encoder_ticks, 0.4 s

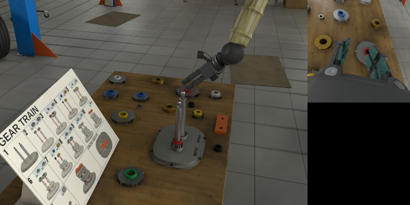R joints 153 26 -1 131 -132 -43 -41, 678 -421 86, 59 -40 -70, -57 -82 -1, 55. Torso joints 511. Base. Camera 885 859 688, -3 -88 -48, -100 3 1
3785,2342,2039,3538,541,1564,1582,55,511,0,0,2048

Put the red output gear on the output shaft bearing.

3796,2383,1977,3503,506,1595,1553,55,510,0,0,2048
